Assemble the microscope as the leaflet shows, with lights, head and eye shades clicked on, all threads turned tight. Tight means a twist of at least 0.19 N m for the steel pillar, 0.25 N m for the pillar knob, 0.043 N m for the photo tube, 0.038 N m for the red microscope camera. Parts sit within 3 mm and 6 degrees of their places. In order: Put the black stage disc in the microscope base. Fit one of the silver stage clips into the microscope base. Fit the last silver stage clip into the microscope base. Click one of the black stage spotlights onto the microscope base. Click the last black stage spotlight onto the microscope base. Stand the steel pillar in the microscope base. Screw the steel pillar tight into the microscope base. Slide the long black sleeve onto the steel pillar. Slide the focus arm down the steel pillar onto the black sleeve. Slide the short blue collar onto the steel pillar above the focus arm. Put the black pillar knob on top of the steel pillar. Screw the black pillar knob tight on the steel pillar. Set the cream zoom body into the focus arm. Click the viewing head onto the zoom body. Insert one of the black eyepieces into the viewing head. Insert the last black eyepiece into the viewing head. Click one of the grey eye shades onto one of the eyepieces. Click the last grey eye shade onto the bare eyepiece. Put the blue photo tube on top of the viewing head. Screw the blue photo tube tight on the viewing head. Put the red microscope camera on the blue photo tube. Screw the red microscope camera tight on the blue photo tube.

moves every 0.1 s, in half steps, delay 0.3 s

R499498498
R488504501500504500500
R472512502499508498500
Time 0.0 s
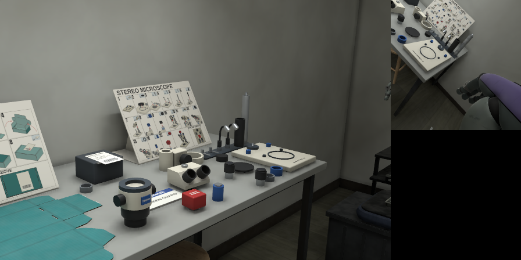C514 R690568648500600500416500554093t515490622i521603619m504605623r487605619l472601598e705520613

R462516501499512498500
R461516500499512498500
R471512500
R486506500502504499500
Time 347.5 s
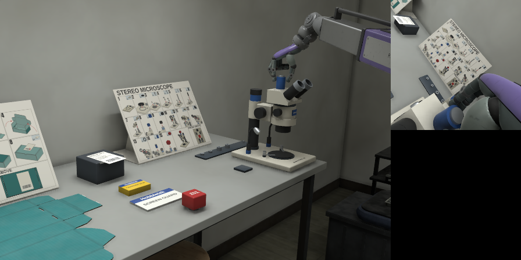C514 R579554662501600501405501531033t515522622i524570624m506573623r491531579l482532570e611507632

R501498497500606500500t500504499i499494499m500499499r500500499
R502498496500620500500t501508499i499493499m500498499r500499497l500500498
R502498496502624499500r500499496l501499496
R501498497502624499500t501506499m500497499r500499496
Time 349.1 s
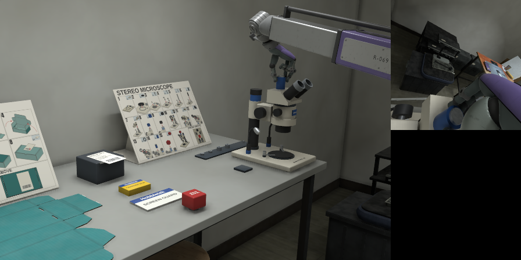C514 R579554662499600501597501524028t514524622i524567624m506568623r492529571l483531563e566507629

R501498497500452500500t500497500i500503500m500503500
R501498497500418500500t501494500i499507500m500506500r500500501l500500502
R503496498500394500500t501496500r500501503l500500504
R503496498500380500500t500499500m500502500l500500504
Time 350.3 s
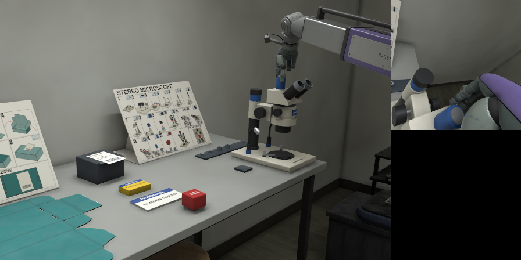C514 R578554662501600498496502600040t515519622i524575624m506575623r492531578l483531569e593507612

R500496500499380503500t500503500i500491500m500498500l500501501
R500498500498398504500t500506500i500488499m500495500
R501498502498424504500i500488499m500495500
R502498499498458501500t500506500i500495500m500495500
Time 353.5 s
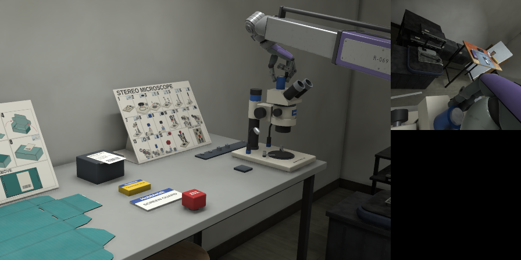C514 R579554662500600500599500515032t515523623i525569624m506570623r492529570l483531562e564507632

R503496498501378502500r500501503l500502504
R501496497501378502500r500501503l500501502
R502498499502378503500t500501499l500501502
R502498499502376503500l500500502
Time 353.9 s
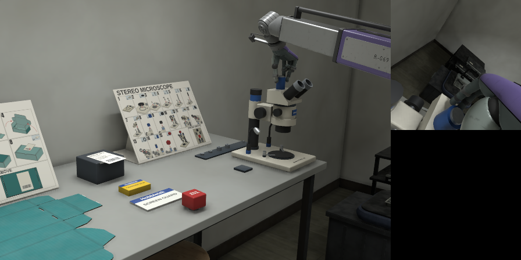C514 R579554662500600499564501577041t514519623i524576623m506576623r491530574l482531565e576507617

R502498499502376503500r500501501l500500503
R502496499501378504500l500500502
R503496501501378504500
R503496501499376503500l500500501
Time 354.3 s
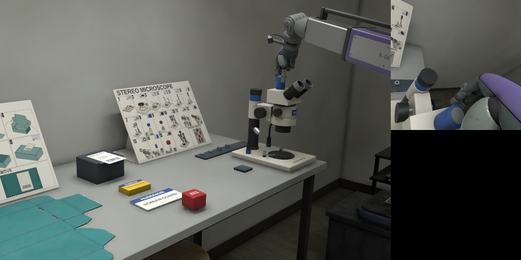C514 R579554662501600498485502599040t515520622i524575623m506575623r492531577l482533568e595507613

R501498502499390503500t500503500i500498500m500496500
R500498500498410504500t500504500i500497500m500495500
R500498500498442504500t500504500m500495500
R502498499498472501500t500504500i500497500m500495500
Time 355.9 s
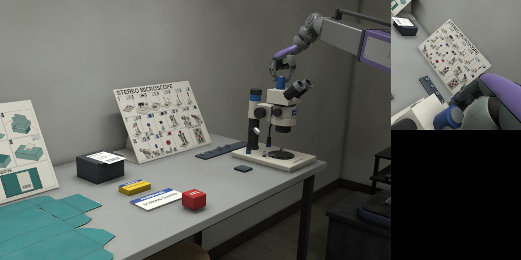C514 R579554662500600499410501543028t514526622i524570623m507569623r492531575l483531566e612507631

R502498499500530500500r500499496l501500497
R501498497500530500500t504508498r500499496
R499498498500524500500
R498498497500516500500t505508499i499498500m499495499r500500497l500500499
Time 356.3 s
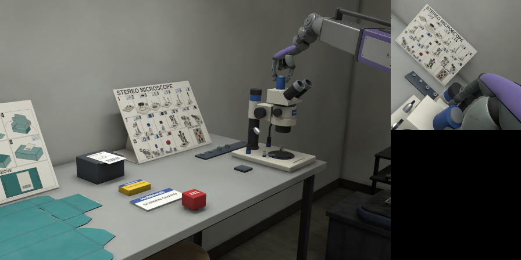C514 R579554662500600500422500563028t513526622i524570623m507568623r492529570l483531561e609507624

R498498497500510500500
R498498497500510500500
R498498497500510500500r500500497
R498498497500510500500
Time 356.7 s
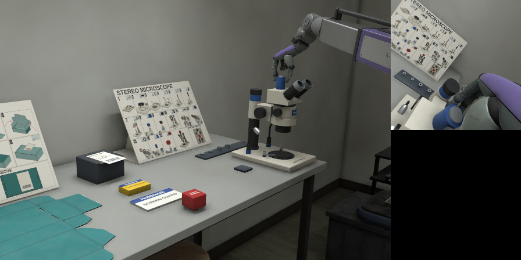C514 R579554662500600499432500574027t513526622i524570623m506568623r492529567l483531559e608507621

R498498497502510499500
R499498498500500500500t507508498
hold
hold
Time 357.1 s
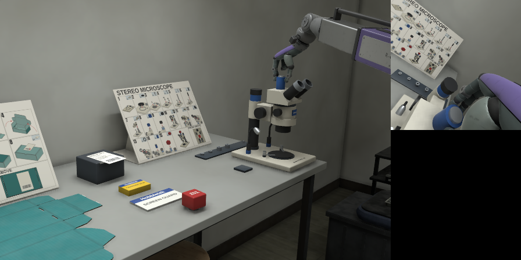C514 R579554662500600499437500578027t512526622i523570623m506568623r492529566l483531558e607507619

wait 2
Rt505507498m500497499
Rt502503500i500499500m500499500r500500499
Rt500499500i500501500m500501500r500500501
Rr499500500
Ri500501500m500501500r500500499
Rt501500500i500502500m500501500r500500499
Rt501498500i500503500m500503500
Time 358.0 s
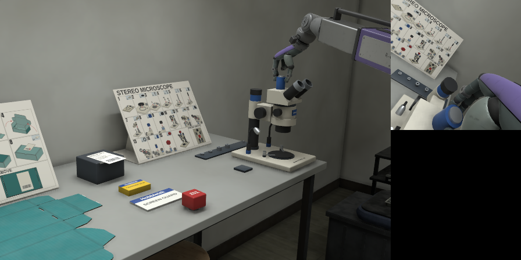C514 R579554662500600499437500577029t512525622i523570623m506568623r492529566l483531558e607507620

Rt501494500i500506500m500507500r500500502l500500502
Rt502492500i500506500m500508500r500500505l500499505
Rt502495500i500504500r500500505l500501508
Rt501499500i500501500r499500505l500501506
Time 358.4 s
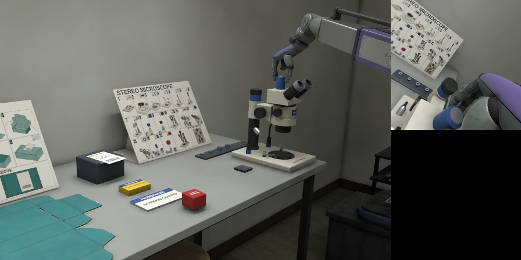C514 R579554662500600499437500577034t513523622i523573623m506571623r492529566l483531558e606507619

Rr499501503
Rr499501503l500501502
R502488499l500501502
R501470497r500501502l500501502
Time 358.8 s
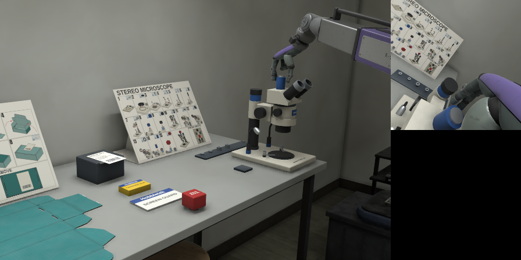C514 R579554662500600499437500578045t515517622i523578623m506578623r492529574l482531566e606507620

R496458491t500497500i500503500m500503500r500501502l500501502
R488458482t500494500i500506500m500506500r500501502l500501502
R471474464t500491500i500509500m500509500
R453496445l500500502
R437520422500498500500
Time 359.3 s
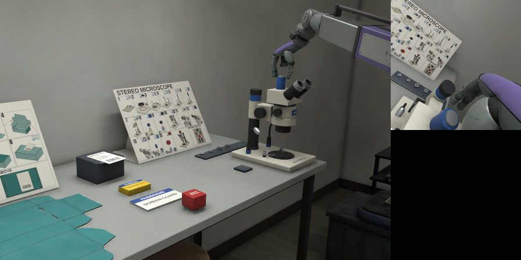C514 R578549662500600499437500578046t515517622i523578623m506579623r491530577l482532568e606503619

R428540408
R423552400500498500500
R422560398500498500500
R426562398
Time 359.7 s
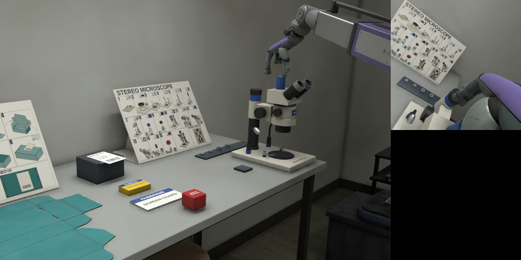C514 R570548652500600500437500577063t515509622i523587623m506587623r491531578l482532570e599503610

R428562397500498500500
R428562394498496501500
R431562395
R433562393
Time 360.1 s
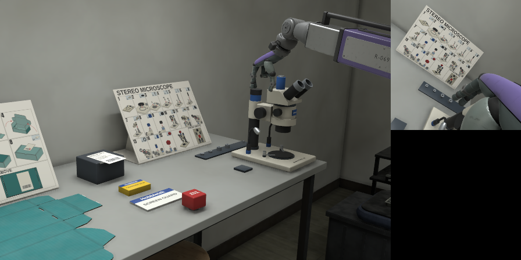C514 R555559632500600500436500577064t515508622i523587623m506587623r491531578l482532570e588513591

R432562392500498500500
R433562391
R434560392
R436560391498498501500
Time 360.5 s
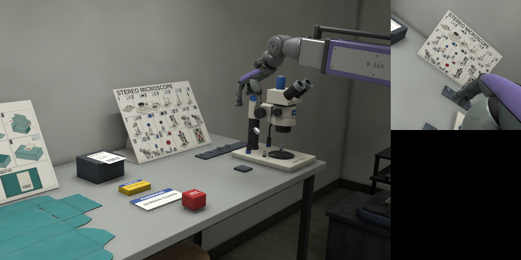C514 R540572611500600500435500576064t515508622i523587623m506587623r491531578l482532570e577523573

R434560392
R433560391498498501500
R434560392
R434560392498498501500
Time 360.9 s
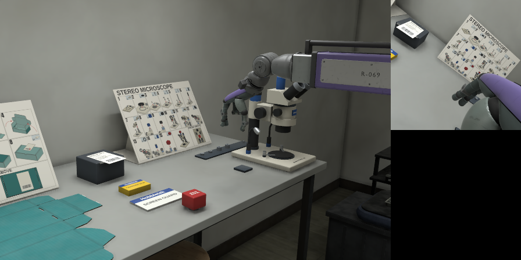C514 R527585589500600500434500575064t515508622i523587623m506587623r491531578l482532570e567534555

R433560393
R437558400500498500500
R444552410
R450546423498498501500
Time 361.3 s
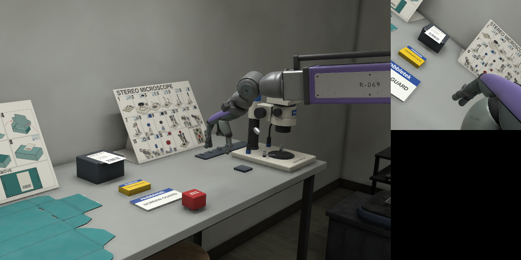C514 R513597567500600500433500575064t515508622i523587623m506587623r491531578l482532570e556544537

R460542438
R474536457
R489532481
R498520497
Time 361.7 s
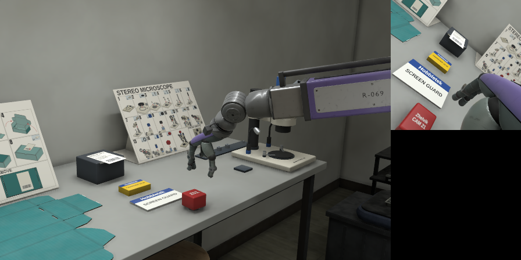C514 R501608549501600501433500574064t515508622i523587623m506587623r491531578l482532570e546553522

hold
R503502501
hold
hold
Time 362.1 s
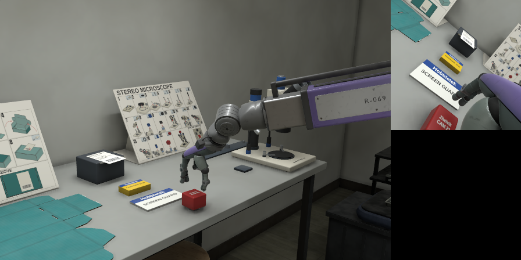C514 R497615543500600500432500574064t515508622i523587623m506587623r491531578l482532570e542558518

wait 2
R502496503
hold
R502498503
hold
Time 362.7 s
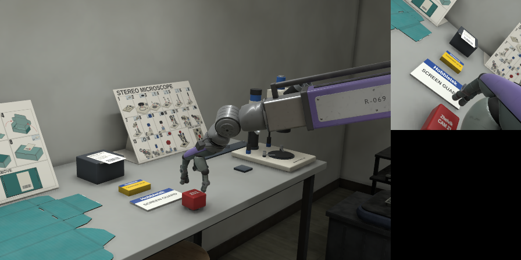C514 R497616543500600500432500574064t515508622i523587623m506587623r491531578l482532570e542559518

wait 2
R504510502501500502500
R505522504
R505532504
R504532502
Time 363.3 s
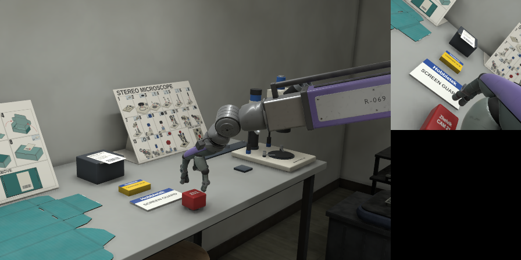C514 R497615544500600500432500574064t515508622i523587623m506587623r491531578l482532570e542559519

R503530501
R503522501t500503500i500502500m500498500
R503514501t500506500i500498500m500495500
R501506502i500498500
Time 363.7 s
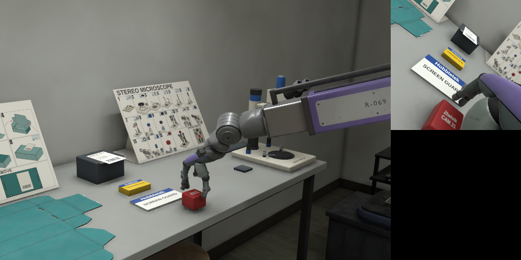C514 R498621544500600500432500574064t515508622i523587623m506587623r491531578l482532570e543564519

Rt500503500i500496500m500495500
Ri500496500m500494500
Ri500496500m500494500
Rt500502500i500497500m500494500
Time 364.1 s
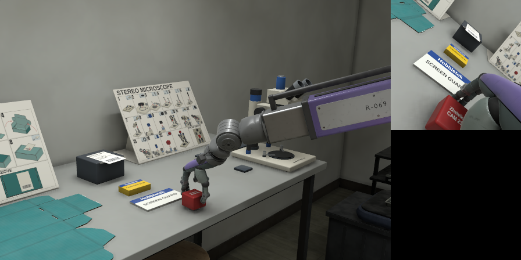C514 R498625544500600500432500574056t515513622i523586623m506583623r491531578l482532570e543567519

Rt500499500i500497500m500499500
Rt500498500i500497500m500500499
Ri500497500
Ri500497500
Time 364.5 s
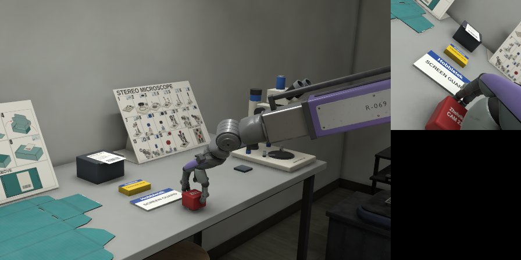C514 R498625544500600500432500574051t515513622i523581623m506578624r491531578l482532570e543567519

Ri500496500
Ri500496500
Rt501505499i500499500m500499500
Rt501511498i500497499m500496499r500500497l501500498
Rt501516497i499493499m500493498r500499496l502499496
R504490502t501515497i499491499m500492498r500499496
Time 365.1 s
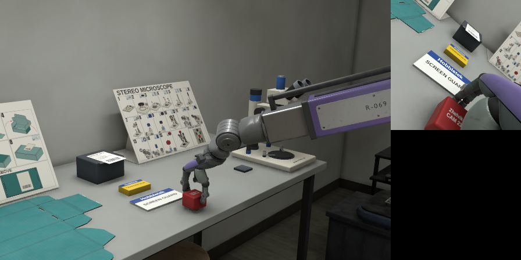C514 R498625544500600500432500574051t515511622i524577623m506578623r491531578l482532570e543567519

R507472507i499490499m500491498r500499496l502499496
R516454520r500499496l501499496
R530442540r500499496l501499496
R544432562500498500500r500499496l501500496
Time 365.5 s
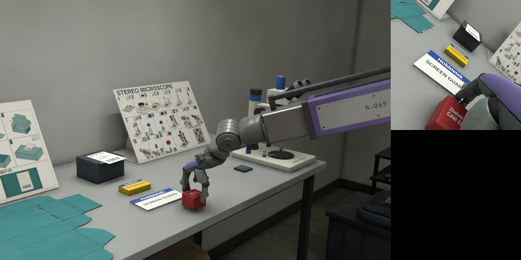C514 R498625544500600500432500574047t515515622i523577623m506577622r492530575l483531567e543566519

R555426578t500515497r500499496l501500497
R561420589500498500500r500499496l500500497
R563420593500498500500r500499496
R565422596r500500496l500501498
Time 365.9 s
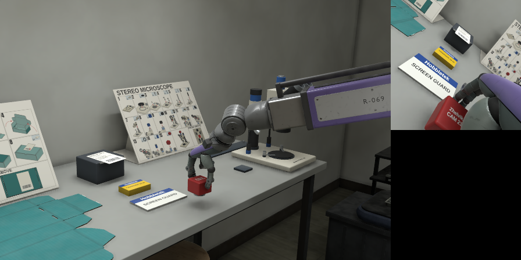C514 R503614551500600500432500573047t515515622i523577623m506577622r492529571l484530561e548558525

R565424596503498501500
R567424595502496499500
R567422595r500500497
R565424596500498500500
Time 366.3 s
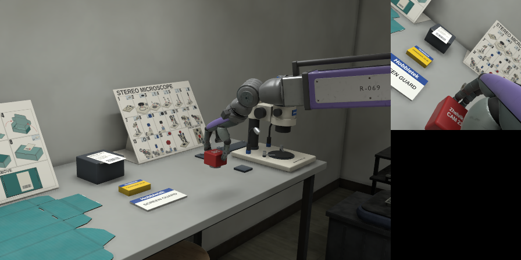C514 R515599569499600500431500572047t515515622i523577623m506577622r492528567l483530558e559545540

R564424594
R564424594502498499500
R565424596502498499500
R565426596
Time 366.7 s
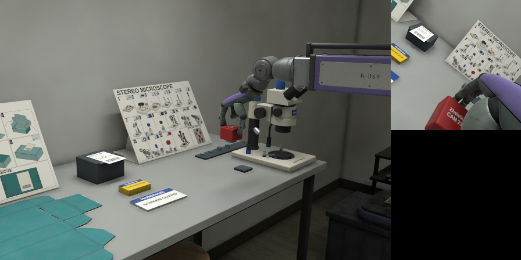C514 R528583589499600500429500571047t515515622i523577623m506577622r492528565l483531557e570533555

R565426596501498502500
R565426596
R568426597502498499500
R567430595502498499500
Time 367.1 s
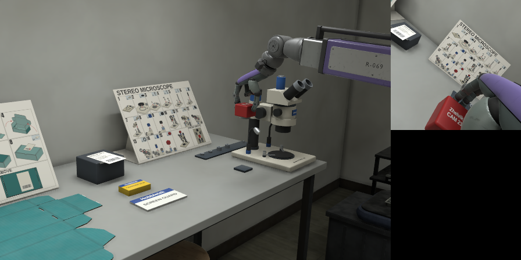C514 R541569608500600500428500570047t515515622i523577623m506577622r492528564l483531557e579521572

R568430597
R568434597500498500500
R569436598500496500500
R567440595
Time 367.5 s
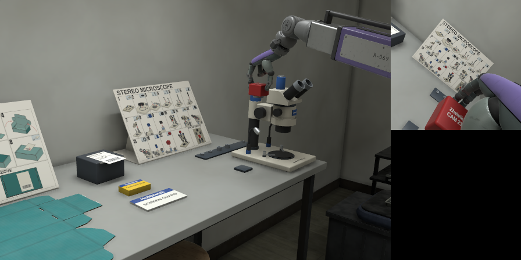C514 R554554627499600500427499568047t515515622i523577623m506577622r492528564l483531557e589509589

R561448587502498499500
R553458575502498499500
R544470562
R534484547
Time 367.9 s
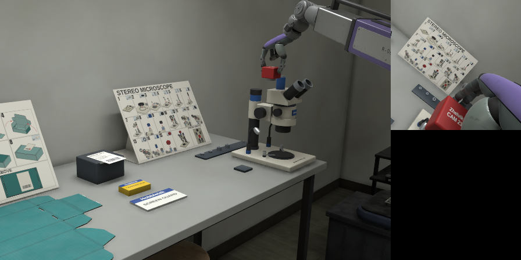C514 R567542647499600500426499567047t515515622i523577623m506577622r492528564l483531557e600498608

R525496534500498500500
R516510520
R508520509
R503520501
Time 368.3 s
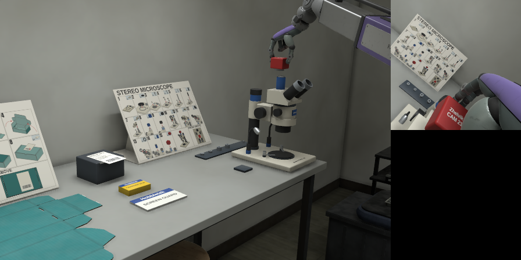C514 R576536660499600500425499566047t515515622i523577623m506577622r492528564l483531557e607492621

hold
hold
hold
hold
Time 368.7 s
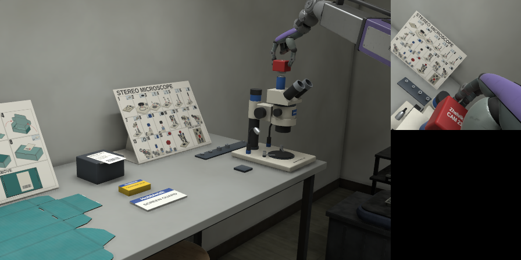C514 R578539663499600500424499565047t515515622i523577623m506577622r492528564l483531557e609495624

hold
R501496497
R499498496
R499498496
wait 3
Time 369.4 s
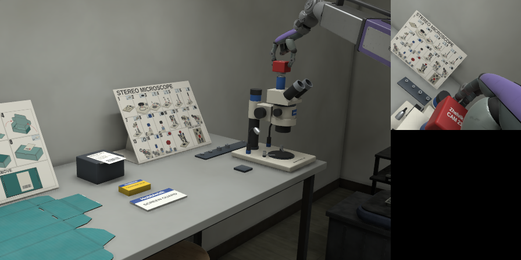C514 R578539663499600500424499565047t515515622i523577623m506577622r492528564l483531557e609495624

R503500498
R503504498
R502508496
R501508497
R501506497
R502504499
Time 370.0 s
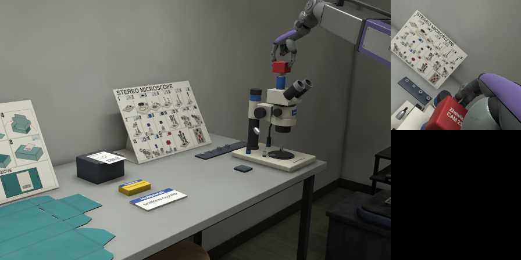C514 R578540663499600500424499565047t515515622i523577623m506577622r492528564l483531557e609496623

R502502499
hold
hold
R501500497500522500500
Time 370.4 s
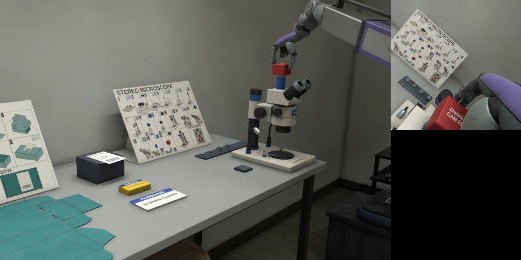C514 R578542662499600500424499565047t515515622i523577623m506577622r492528564l483531557e609497623

R501500497500546500500
R501500497500576500500
R502500499502598499500
R501500497502610499500t502515497
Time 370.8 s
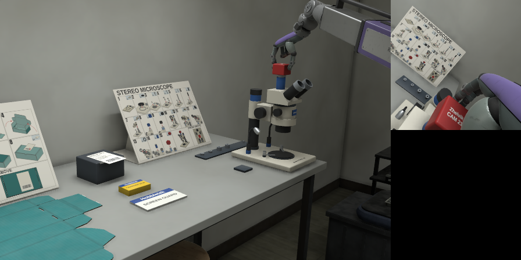C514 R578542662499600500431499572047t514515622i524577623m506577622r492528564l483531557e608497622

R501500497502612499500
R501500497502612499500
R501500497501612497500t501511499i500493500m500494499
R501500497501612497500t500504500i500498500m500498500r500500499
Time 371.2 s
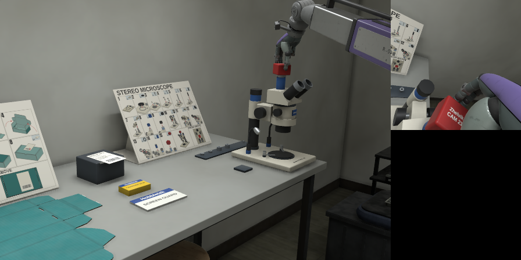C514 R579542662499600500490500599047t515515622i524577623m506577622r492528564l483531557e597498613

R499500498501610497500t499500500i499500500m500501500r500500501
R499500498501592497500t500499500i500501500r499500500
R499500498499568498500i500501500m500501500r500500499
R502500499499538498500t500499500i500501500r500500499
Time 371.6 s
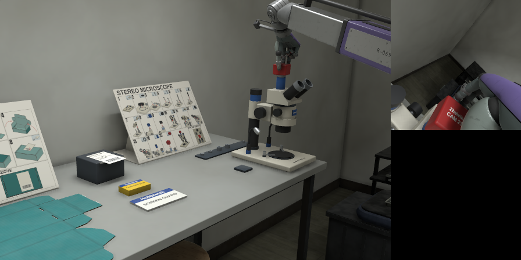C514 R579542662500600501561499579048t515514622i524578623m506578623r492528565l483531557e579497615

Rt500497500i500503500m500503500
Rt500493500i500507500m500507500r500500503l500500503
Rt501492500i500510500m500510500r500501506l499500505
Rt501491500i500511499m500511500l499500509
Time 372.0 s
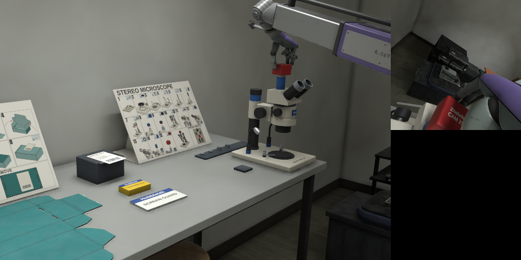C514 R579542662501600501588499548051t514513622i524579623m506580623r492528565l483531557e568497623

Rt500492500i500509499m500509500l500500505
Rt500495500m500506500r499501504l500501504
hold
Rr499501503l500501502
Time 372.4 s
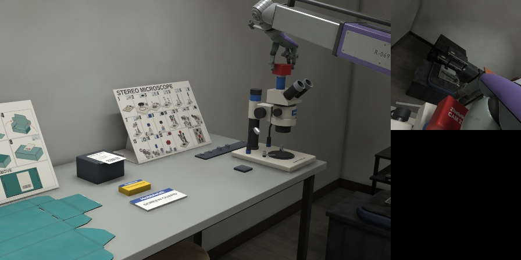C514 R579542662501600501588498548073t515503622i524591622m506591623r492529571l482531564e568497624

R501498497499502503500r500501503l500501502
R499498498499498503500r500501503l500501502
R500498500498478501500l500500504
R502498499500452500500
R503498498500420500500r500500501l500500501
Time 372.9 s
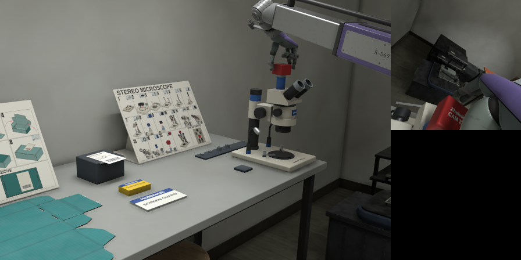C514 R579542662501600500588499548081t515499622i524595622m506596623r491530575l482532566e568497624

R502498496501396502500l500500501
R502498496501384502500
R501498497501382502500
R502498499501384502500
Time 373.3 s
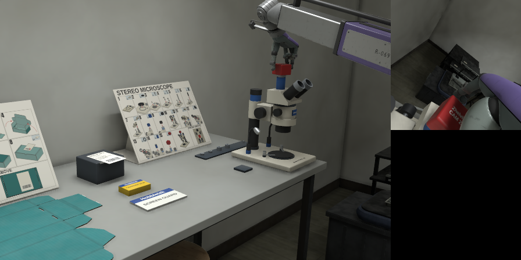C514 R578542662501600500570500571081t515499622i524595622m506596623r491531578l482532570e573497618

R503498501502390503500t500502500i500498501m500498500
R504496499502408503500t500505500i500495501m500494500
R503496501502432503500t500508500i500492501m500491500
R502498499501462502500t500510500i500490501m500490500
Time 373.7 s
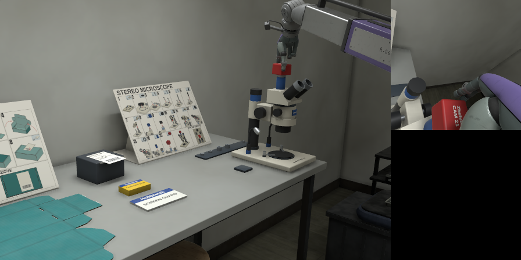C514 R578542662501600499497501600081t515499622i524595622m506596623r491531578l481532570e592498612

Rt500510500m500489500
R502498499498496501500t500508500i500494500m500495500
Rt500506500i500496500m500495500
R502498499500498500500t500504500i500496500
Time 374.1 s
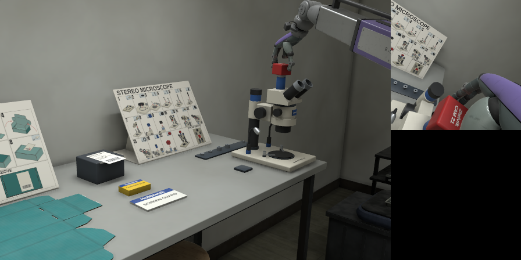C514 R578542662500600501450500587064t515507622i524587623m506587623r491531578l481532570e603498616

R501498497501502502500t500497500i500499500m500498500r500500499l501500500
R501498497501522502500t500502499i500497500m500496499r500500497l501500499
R502500499500550500500t501509499i499494500m500493499r500499496l502499496
R501500497499582498500t501511498i499493499m500492498r500499496
